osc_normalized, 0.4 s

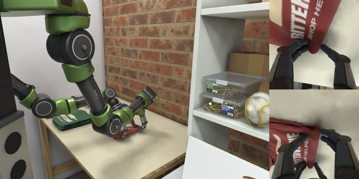R 565 -367 26, 0 0 -100, -44 -90 0, 34, tips 0 -26 145, 12 25 147, -12 25 147. L 451 -276 27, 0 0 -100, -43 -90 0, 34, tips 0 26 146, 12 -25 147, -12 -25 147. Base. Camera -552 -565 587, 95 18 -27, 19 -98 0

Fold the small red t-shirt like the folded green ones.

[-0.002, -0.004, -0.019, 0.000, 0.000, 0.000, 0.45, 0.000, 0.000, 0.000, 0.000, 0.000, 0.000, 0.000, 0.000, 0.000, -0.001, 0.004, -0.009, 0.000, 0.000, 0.000, 0.45, 0.000, 0.000, 0.000, 0.000, 0.000, 0.000, 0.000, 0.000, 0.000, 0.000, 0.000, 0.000]
